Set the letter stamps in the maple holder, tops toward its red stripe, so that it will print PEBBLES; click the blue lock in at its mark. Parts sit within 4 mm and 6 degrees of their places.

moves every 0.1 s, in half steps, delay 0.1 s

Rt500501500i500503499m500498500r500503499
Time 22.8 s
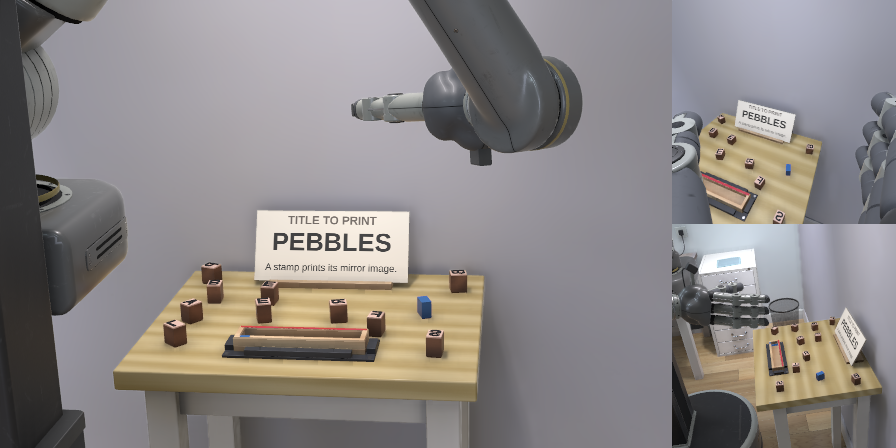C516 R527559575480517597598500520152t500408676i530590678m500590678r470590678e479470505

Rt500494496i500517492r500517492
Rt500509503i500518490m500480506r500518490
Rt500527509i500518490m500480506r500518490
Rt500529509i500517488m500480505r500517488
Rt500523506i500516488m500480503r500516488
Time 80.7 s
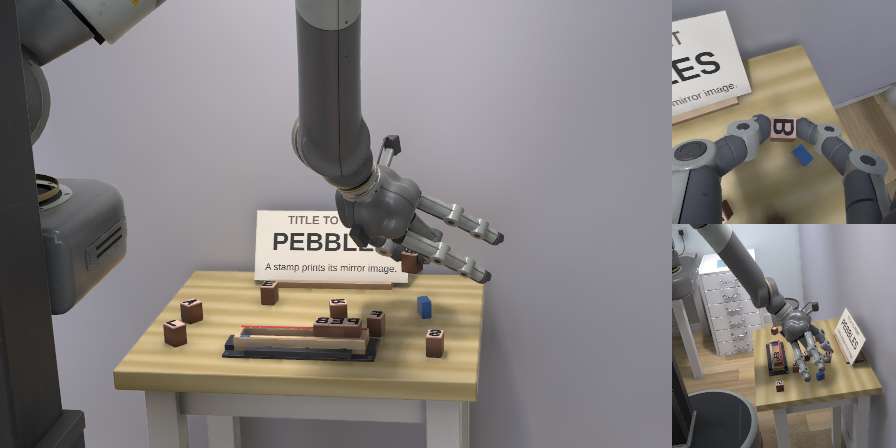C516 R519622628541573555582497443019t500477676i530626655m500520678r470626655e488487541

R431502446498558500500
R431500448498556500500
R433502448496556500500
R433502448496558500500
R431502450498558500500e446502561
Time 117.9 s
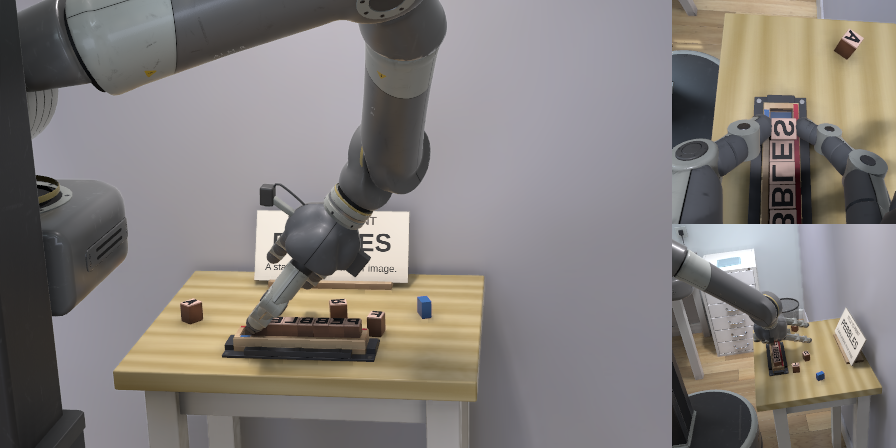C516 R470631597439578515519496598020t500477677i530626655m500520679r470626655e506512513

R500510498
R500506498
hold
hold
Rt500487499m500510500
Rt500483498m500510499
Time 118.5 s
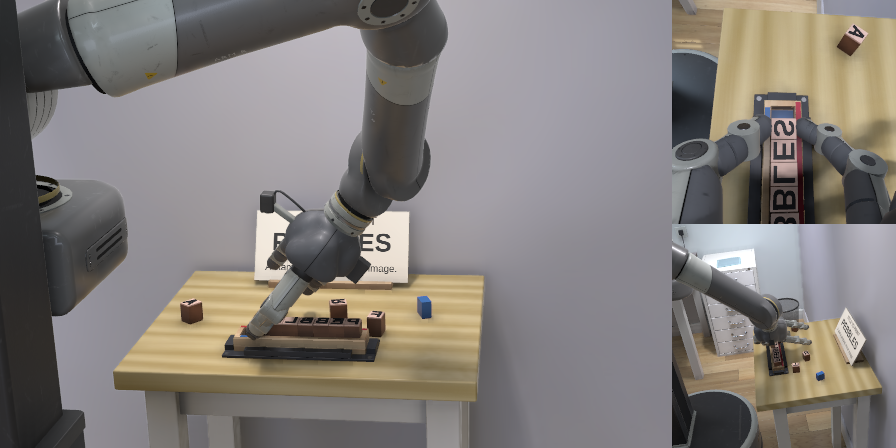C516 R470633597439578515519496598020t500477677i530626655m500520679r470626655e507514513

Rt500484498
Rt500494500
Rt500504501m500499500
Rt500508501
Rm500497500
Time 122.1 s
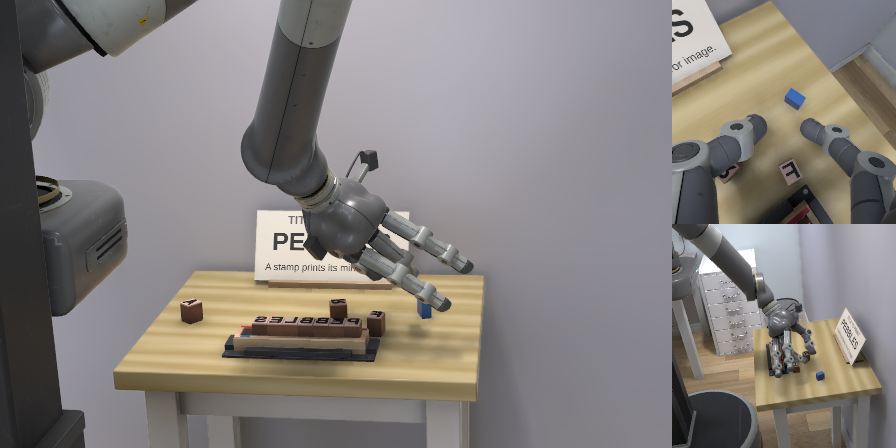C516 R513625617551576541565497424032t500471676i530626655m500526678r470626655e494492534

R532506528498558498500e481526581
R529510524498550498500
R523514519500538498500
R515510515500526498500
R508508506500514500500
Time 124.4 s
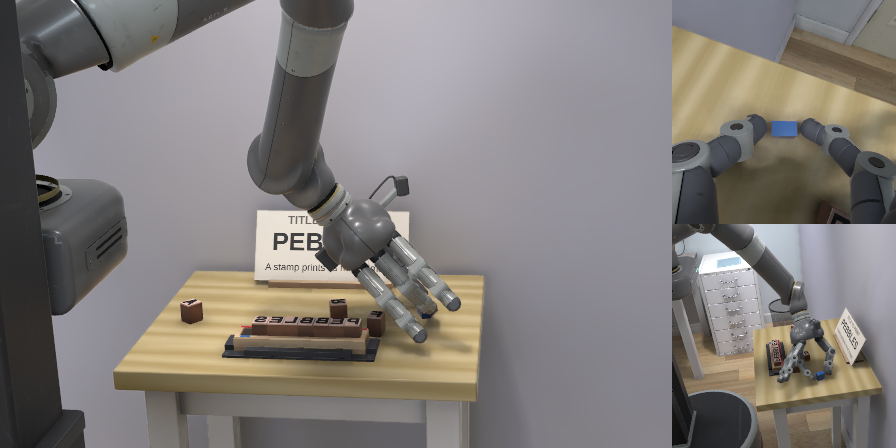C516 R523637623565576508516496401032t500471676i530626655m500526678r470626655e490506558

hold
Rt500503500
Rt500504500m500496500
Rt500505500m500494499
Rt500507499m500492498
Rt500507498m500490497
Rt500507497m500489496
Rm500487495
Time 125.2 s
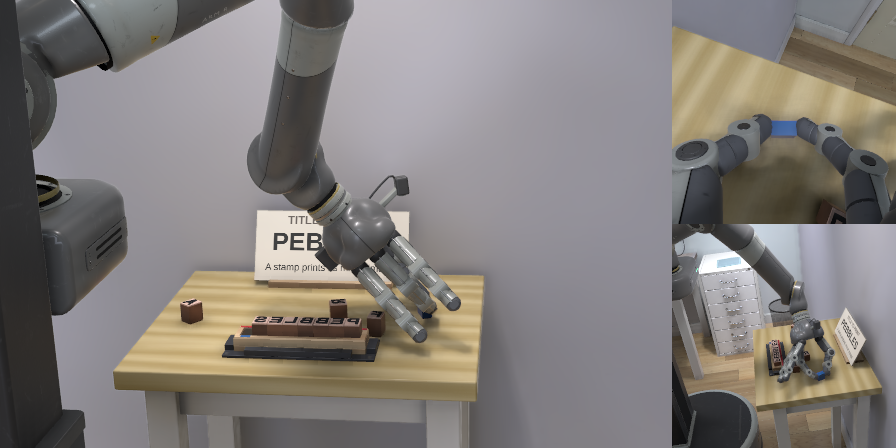C516 R523637623565576508516496401020t500477677i530626655m500520679r470626655e490506558

hold
hold
R498492500
R494480498
R481468491500504500500
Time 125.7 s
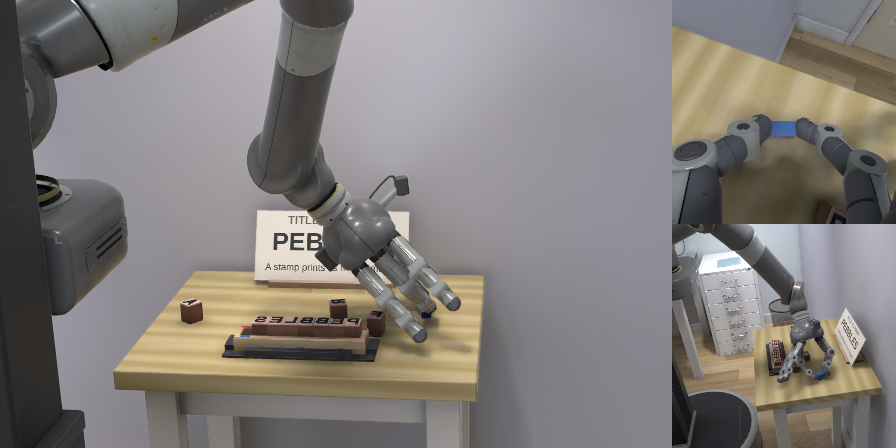C516 R523636623565576508516496401019t500477676i530626655m500520678r470626655e490506558

R461460484500506500500
R435456476498510500500e472454504
R416458467498516500500e463454514
R400468462500518500500e454458525
R392480459500518500500e450468533
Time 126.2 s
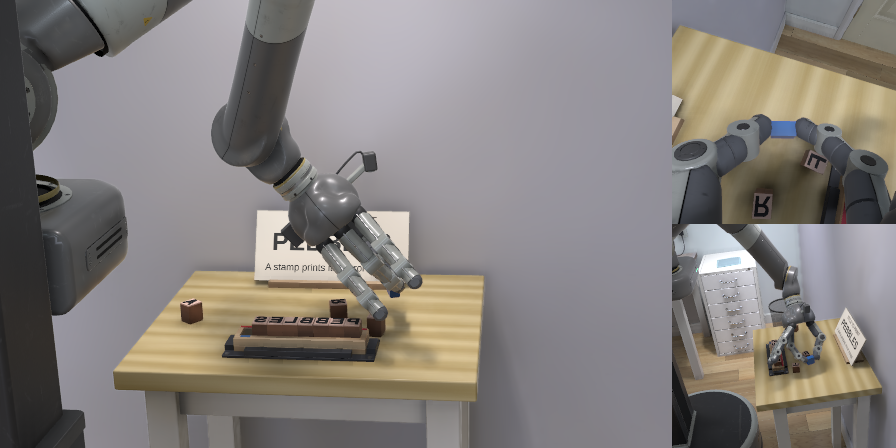C516 R507625616565576502507497400019t500477676i530626655m500520678r470626655e481492560

R391492455498520500500e449480541
R389500455498520500500e447488547
R390502457498520500500e447492549
R394504458498520500500e447498547
R408508462498516500500e451502543
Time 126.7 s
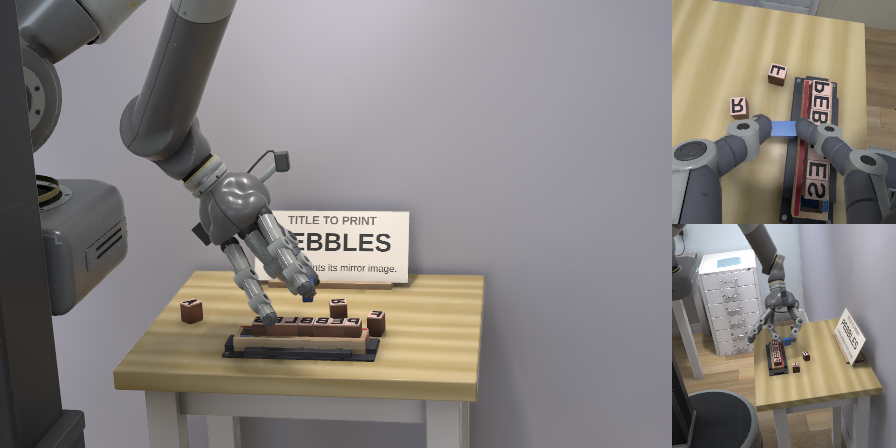C516 R480623606565576492491497400019t500477676i530626655m500520678r470626655e470488569

R428510470498514500500e462506536
R451508481e476508525
R473506490498504502500
hold
R498502498500502500500
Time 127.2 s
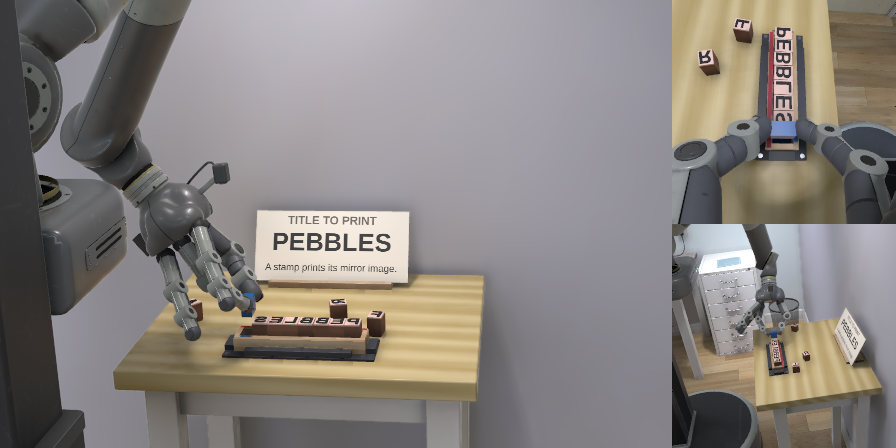C516 R463625599564575485482496402019t500477676i530626655m500520678r470626655e461489577

hold
hold
R500502502
R500506502
R500508500
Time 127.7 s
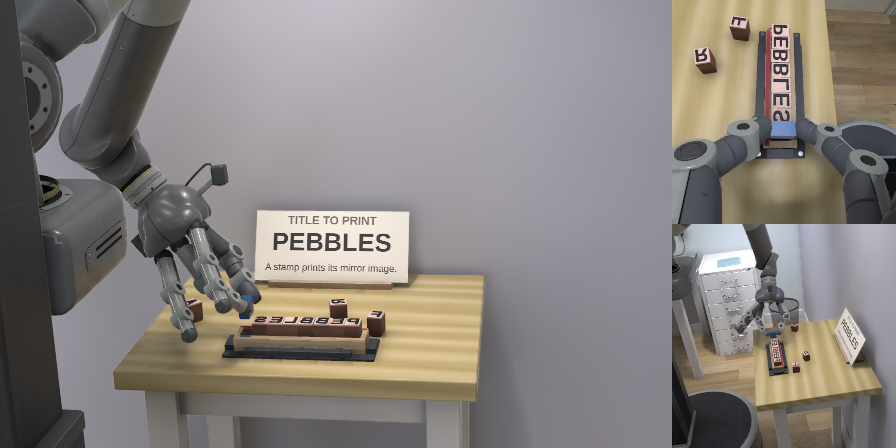C516 R462625598564575485481496402019t500477676i530626655m500520678r470626655e461490578

R500510500
R500514500
R500516500
R500512500
R502510498
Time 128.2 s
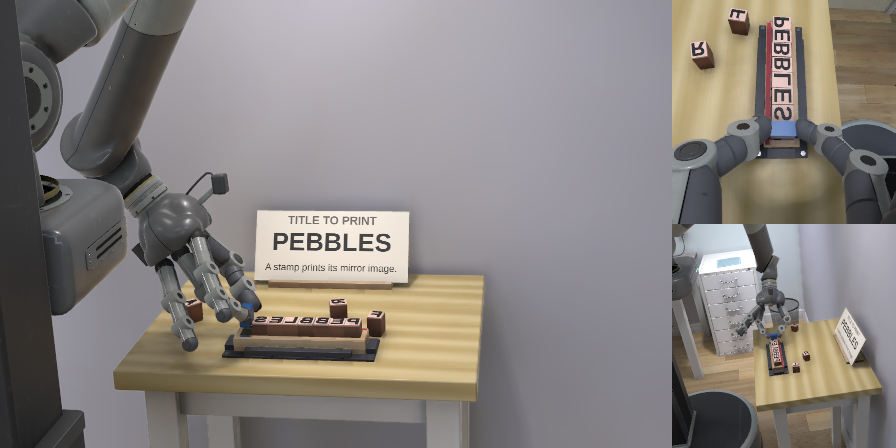C516 R462629599564575485481496402019t500477676i530626655m500520678r470626655e461492580

R500510498
R500510500
R500510502
R500510500
R500508500
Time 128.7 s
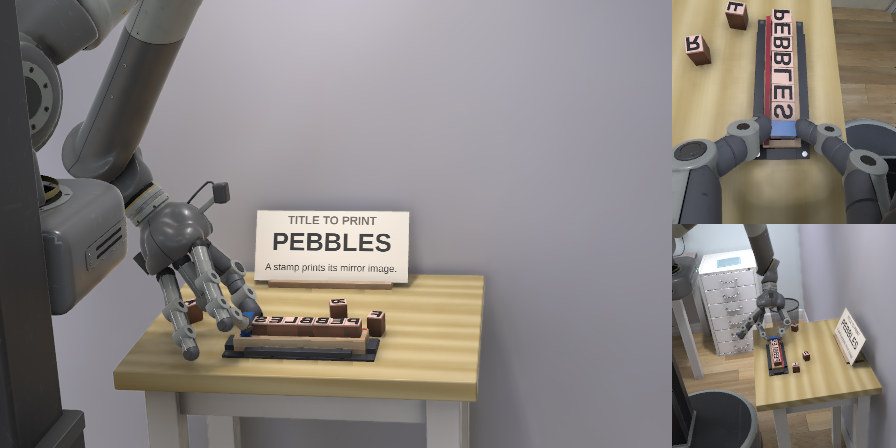C516 R462632598564575485481496402019t500477676i530626655m500520678r470626655e461495581

R500506500
hold
hold
Rt500493500m500507500
Rt500487500m500510500
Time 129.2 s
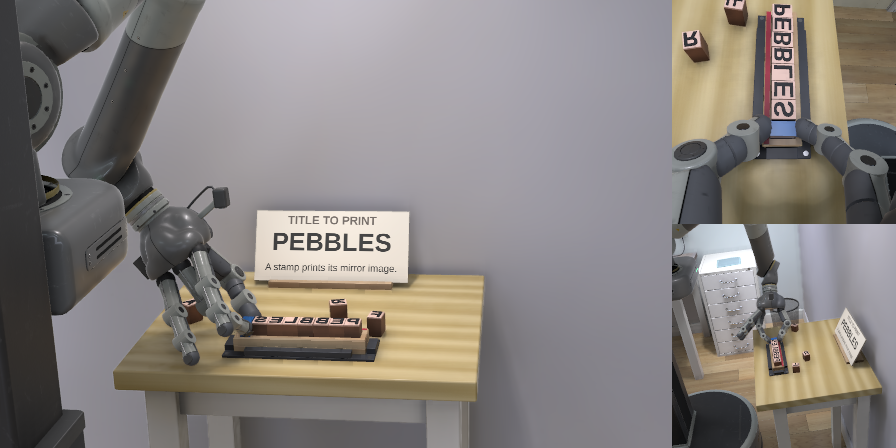C516 R462633598564575485481496402019t500477676i530626655m500520678r470626655e461496582

Rt500483499m500510499
Rt500493500m500506500
Rt500502500m500501500
Rt500507500m500498500
Rt500507500
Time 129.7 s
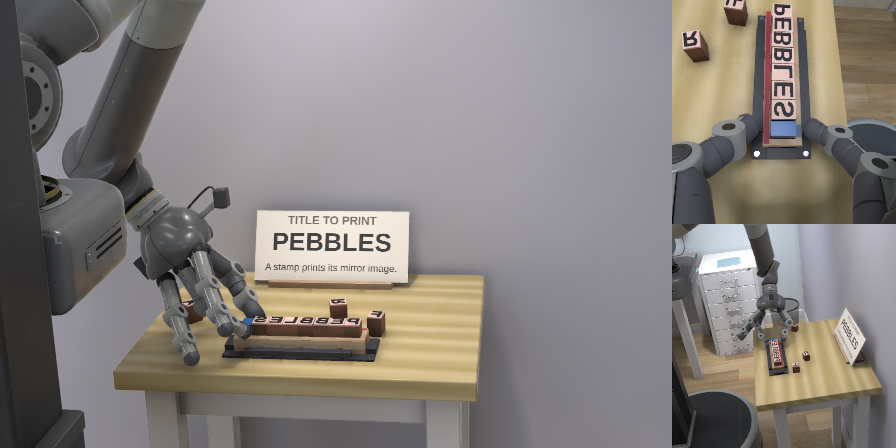C516 R462633598564575485481496402042t500464676i530626655m500529678r470626655e461496582

Rm500498500
hold
hold
hold
R500494500e506498494
R500488500
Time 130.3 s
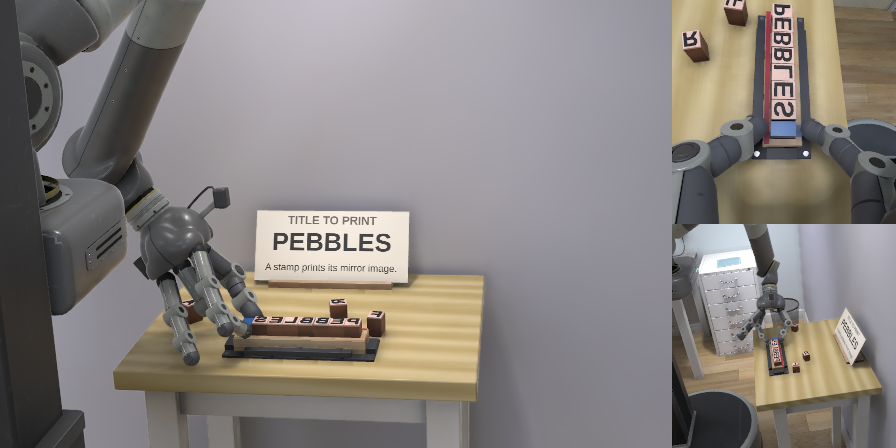C516 R462633598564575485481496402032t500471676i530626655m500527678r470626655e461496582

R500480500
R498474500
R496476492500500502500
R497482484500500506500
R495490478502500508500
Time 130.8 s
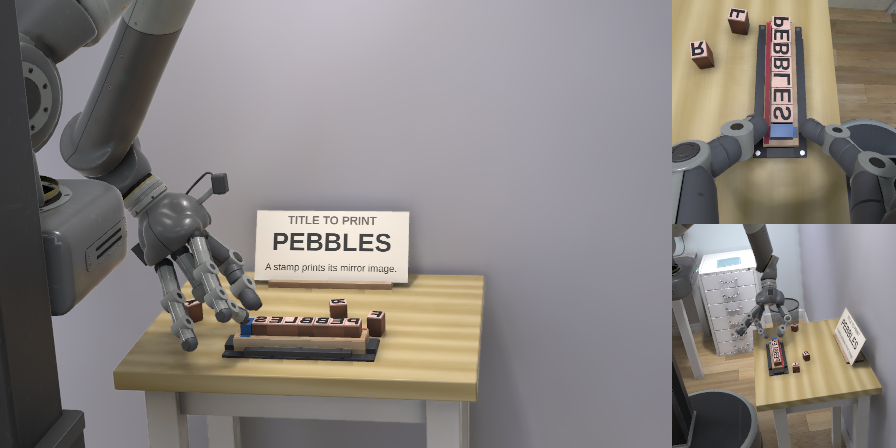C516 R462628598563576485481496402032t500471676i530626655m500527678r470626655e461491579

R494494474501500510500e522486473
R493500476502500508500e521494479
R495506482502500506500
R496510492500500504500
R500512498
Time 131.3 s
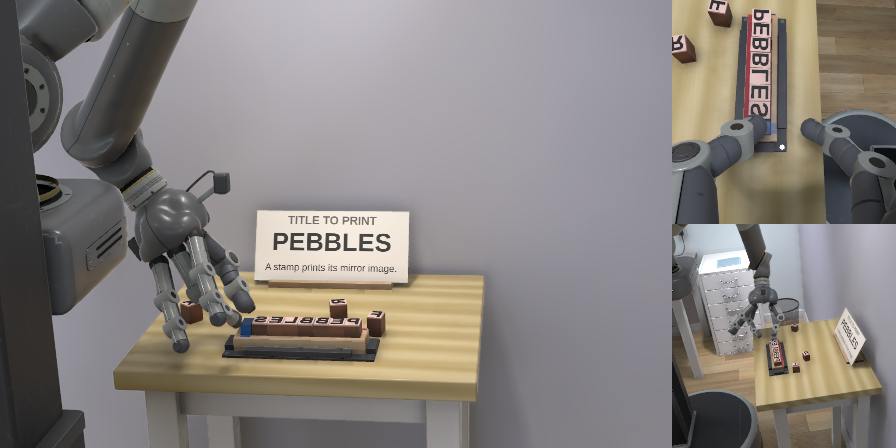C516 R460627592558581486481496402032t500471676i530626655m500527678r470626655e465488573

R502512500
R500512500
R498512498
R498516498t500498501
R500518498t500497501
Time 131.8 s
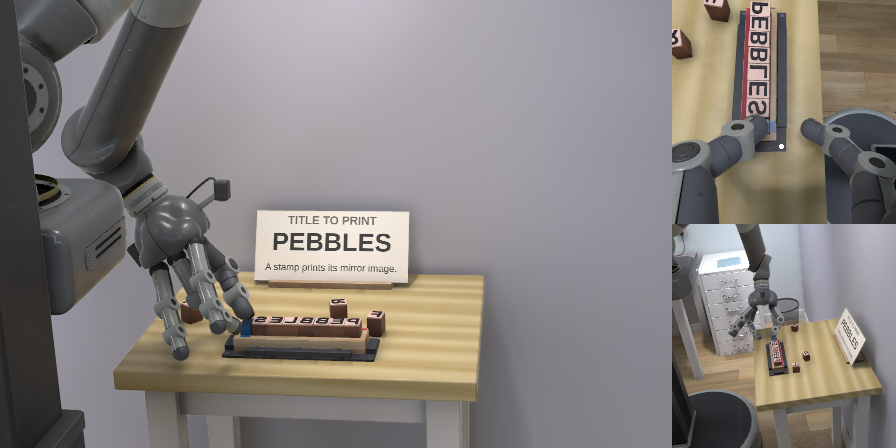C516 R460629592558581487481497402031t500473675i530626655m500527678r470626655e465489574

R500520498t500495502
R498522496t500493503
R498524496t500491504
Rt500488505
Rt500487506
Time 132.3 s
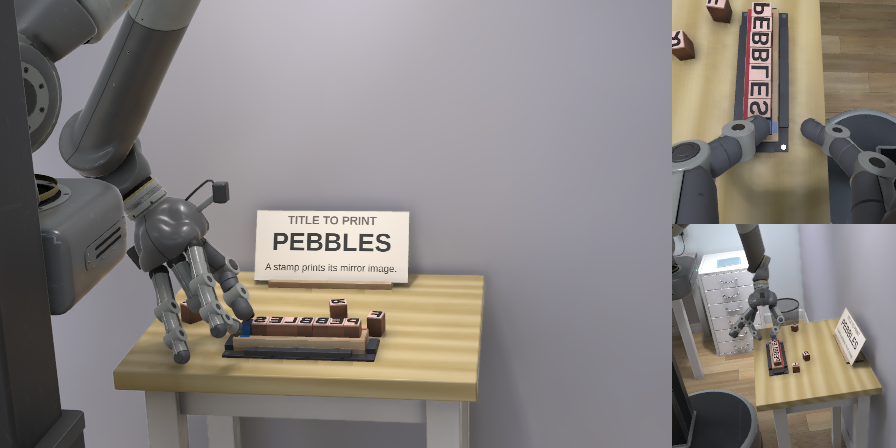C516 R460629592559580488481499402029t500474674i530626655m500527678r470626655e464490575

R500524496t500486506
Rt500485506
R502524498t500485505
R502518498t500484503
R502508498t500485502e514510495
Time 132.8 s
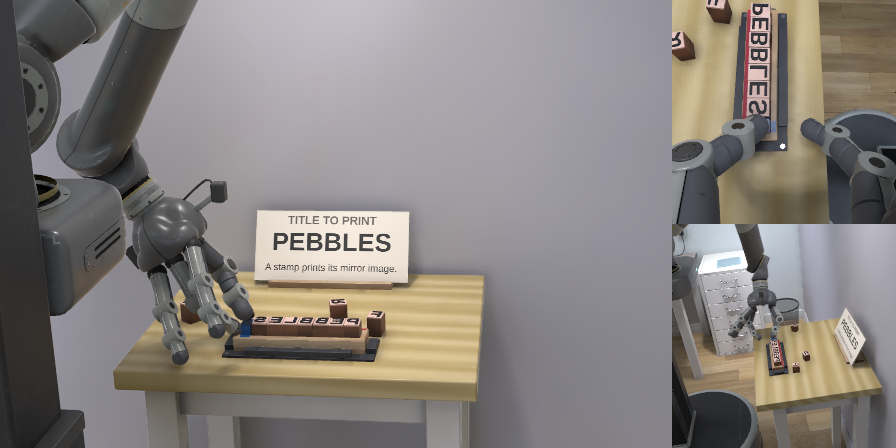C516 R460629592559580489481500402031t500472677i530626655m500527678r470626655e464489575

R502488500t500486500e511494485
R504466504t500490499e501474476
R501446510t500503498e492456469
R501438514t500509498e486450465
R501436518t500510499e484452465
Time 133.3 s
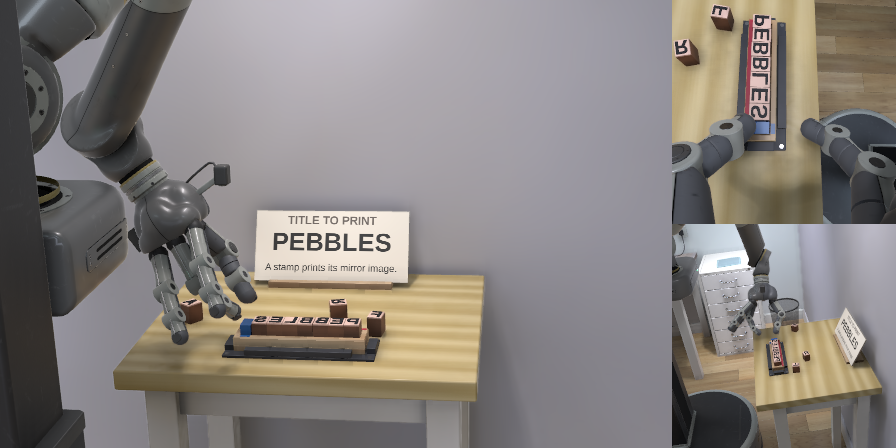C516 R460620593557581486482496402041t500462676i530626655m500527678r470626655e463481567

R503438518e484456465
R503444518e484464471
R503454518t500502500e487472477
R501468516e491482485
R499482510
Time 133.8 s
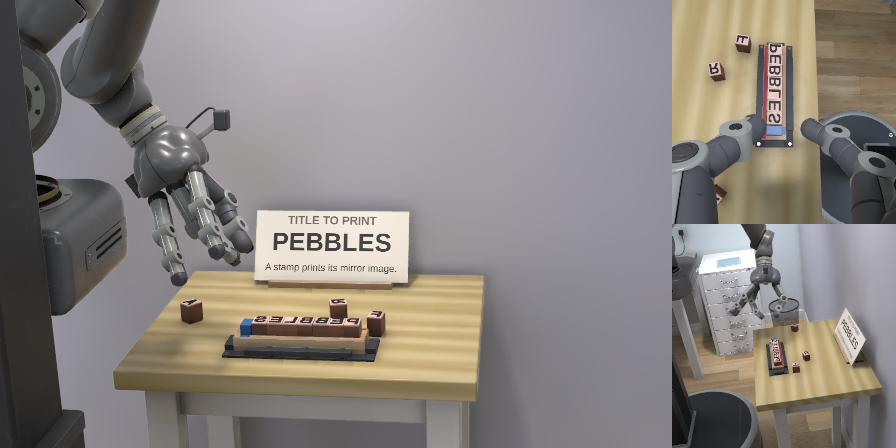C516 R461605598557581486481496402033t500471676i530626655m500527678r470626655e460471560

R500492504
R502498502
hold
hold
hold
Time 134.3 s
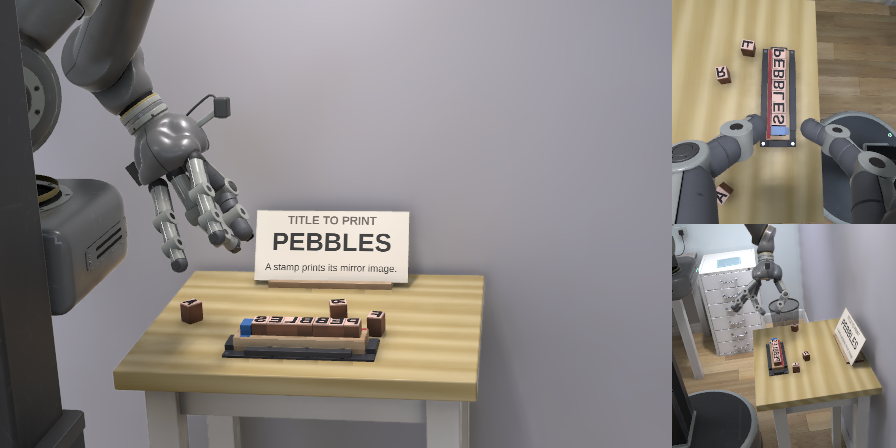C516 R461603599557581486481496402033t500471676i530626655m500527678r470626655e459471559

hold
hold
hold
hold
hold
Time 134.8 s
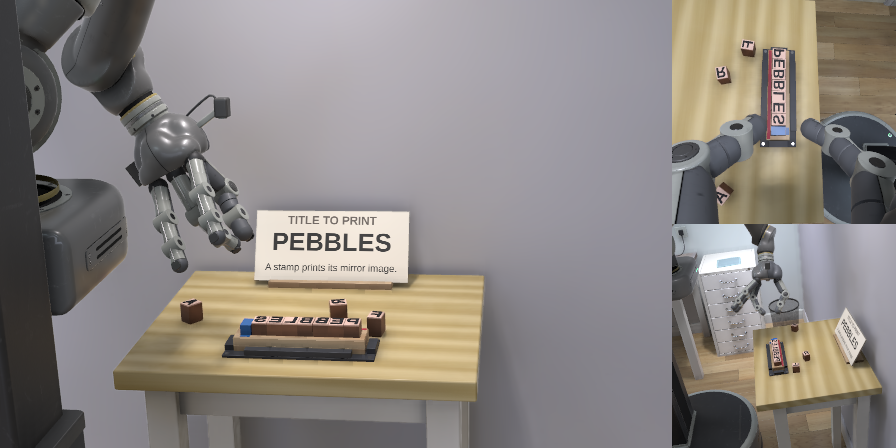C516 R461603599557581486481496402033t500471676i530626655m500527678r470626655e459471559

hold
hold
hold
hold
hold
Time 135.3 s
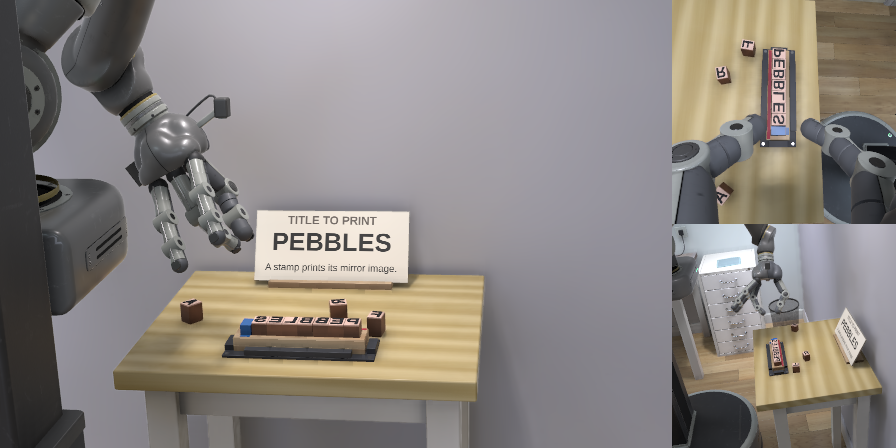C516 R461603599557581486481496402033t500471676i530626655m500527678r470626655e459471559

done
